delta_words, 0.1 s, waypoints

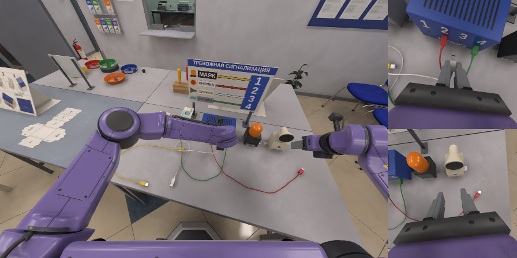R 435 442 294, 7 87 50, 99 0 -15, 40. L 128 557 395, 6 87 49, 99 1 -14, 15. Base. Head 0 49. Camera 1457, 0 75 66, 100 0 0

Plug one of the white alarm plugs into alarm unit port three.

R left 1 L right 13 down 25 away 24 cw 7 tipright 1 close 15 B500500500 E504498
